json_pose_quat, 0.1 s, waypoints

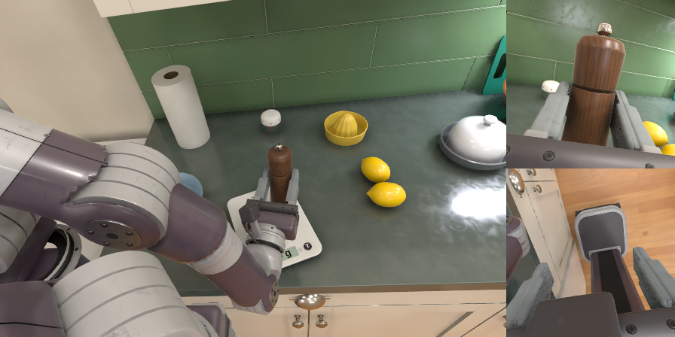R 347 43 1155, 0 0 -100, 0 -100 0, 94. L 425 397 1084, 24 96 12, 97 -24 2, 47. Camera 436 6 1534, -11 68 -73, 99 2 -13
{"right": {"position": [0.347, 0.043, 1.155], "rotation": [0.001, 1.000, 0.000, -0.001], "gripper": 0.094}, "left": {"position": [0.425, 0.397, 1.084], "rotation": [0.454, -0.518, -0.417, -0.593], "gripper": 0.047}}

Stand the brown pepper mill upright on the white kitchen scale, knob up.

{"right": {"rotation": [0.001, 1.000, 0.000, 0.000]}, "left": {"position": [0.410, 0.397, 1.084], "rotation": [0.539, -0.449, -0.436, -0.563], "gripper": 0.037}}
